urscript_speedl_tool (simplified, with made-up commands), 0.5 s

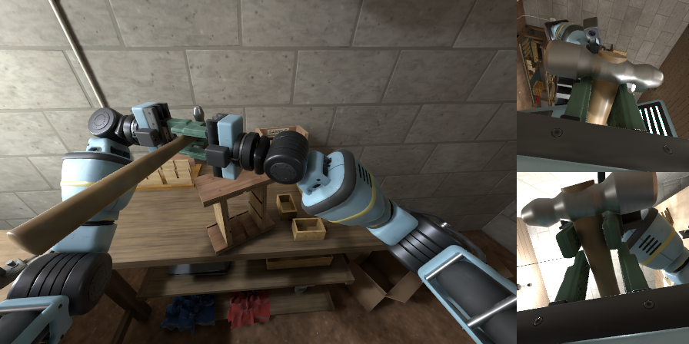R -150 141 316, -96 -3 28, -3 100 0, 33. L -123 139 343, 98 -1 -19, -1 -100 0, 25. Base. Head -4 35. Camera 1332, 0 57 82, 100 0 0

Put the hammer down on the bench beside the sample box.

right: speedl(in_tool([0.012, 0.000, 0.001, 0.00, 0.00, 0.00]), a=5)
right: rq_move(179)
left: speedl(in_tool([0.000, 0.000, 0.000, 0.00, 0.00, 0.00]), a=5)
left: rq_move(255)
set_base([0.000, 0.000, 0.000])
set_head([0.00, 0.00])
